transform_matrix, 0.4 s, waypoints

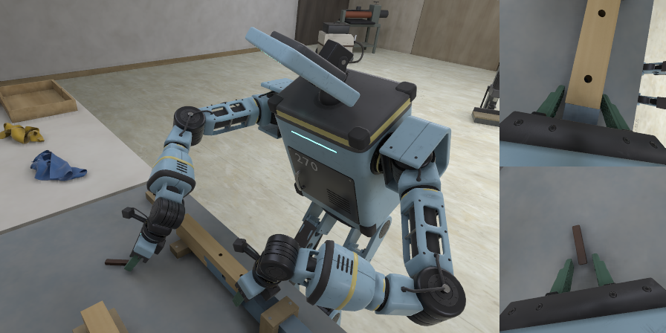R 669 -176 16, 41 -36 -83, -65 -76 0, 36. L 498 135 48, 0 -42 -91, -100 0 0, 66. Base. Camera 884 564 742, -57 -65 -50, -77 64 4
right matrix: 0.632 -0.655 0.415 0.669 -0.545 -0.756 -0.363 -0.176 0.551 0.003 -0.834 0.016; gripper: 0.036
left matrix: -0.004 -1.000 0.000 0.498 -0.909 0.004 -0.418 0.135 0.418 -0.002 -0.909 0.048; gripper: 0.066
base: 0.000 0.000 0.000

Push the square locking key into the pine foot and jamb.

right matrix: 0.632 -0.655 0.415 0.669 -0.545 -0.756 -0.363 -0.176 0.551 0.003 -0.834 0.014; gripper: 0.000
left gripper: 0.016
base: 0.000 0.000 0.001
